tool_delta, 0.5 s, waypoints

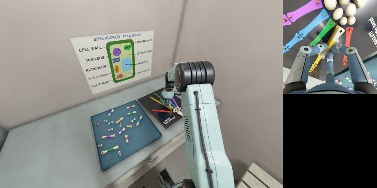R 206 597 587, 1 100 -4, -67 -2 -75, 9, tips 0 -16 145, 8 7 144, -9 6 144. Base. Camera 646, 0 64 77, 100 0 0

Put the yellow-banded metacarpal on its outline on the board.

R500500512500500500491t500504498i498498499m503497499
